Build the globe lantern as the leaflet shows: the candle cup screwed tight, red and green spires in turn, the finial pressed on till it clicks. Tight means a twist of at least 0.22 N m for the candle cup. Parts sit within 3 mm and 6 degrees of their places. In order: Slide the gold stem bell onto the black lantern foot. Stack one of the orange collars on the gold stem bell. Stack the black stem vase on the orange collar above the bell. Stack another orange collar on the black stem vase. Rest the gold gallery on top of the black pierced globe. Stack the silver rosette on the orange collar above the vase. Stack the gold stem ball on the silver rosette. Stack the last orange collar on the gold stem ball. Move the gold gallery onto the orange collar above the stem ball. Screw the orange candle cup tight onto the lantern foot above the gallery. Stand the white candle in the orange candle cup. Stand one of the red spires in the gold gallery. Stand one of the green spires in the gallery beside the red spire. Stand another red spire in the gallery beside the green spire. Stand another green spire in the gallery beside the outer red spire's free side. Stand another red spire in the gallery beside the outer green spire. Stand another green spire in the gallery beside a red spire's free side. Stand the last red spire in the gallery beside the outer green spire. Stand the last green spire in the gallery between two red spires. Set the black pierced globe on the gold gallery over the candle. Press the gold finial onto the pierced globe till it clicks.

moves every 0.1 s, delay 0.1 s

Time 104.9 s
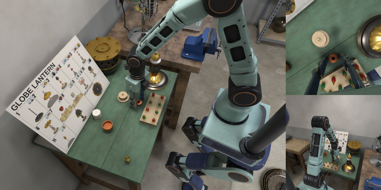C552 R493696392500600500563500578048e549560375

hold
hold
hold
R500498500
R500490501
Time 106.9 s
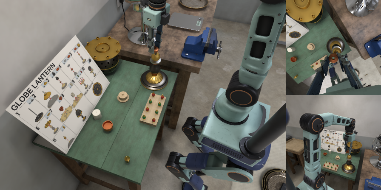C552 R514640429500600500563500578035e579550372

R504499507
hold
hold
hold
R500506500
R500511501
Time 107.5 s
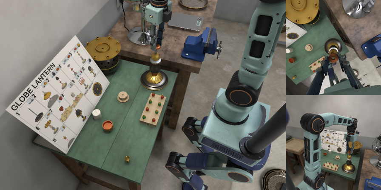C552 R515641430500600501563499578035e578550372

R500514501
R500515500
R500514500500501501500
R500513499
R500508500
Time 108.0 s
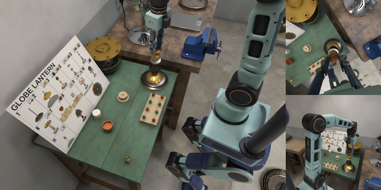C552 R515649431499600500564500577035e577551374

hold
hold
R500500500500500500540
R500500500500500500540
R500500500500500500540
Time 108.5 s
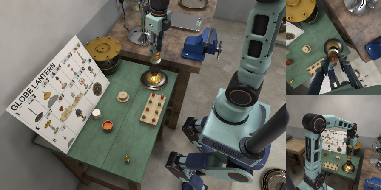C552 R515650431500600500564500577047e576551374

R500500500500500500540
R500500500500500500532
hold
hold
hold
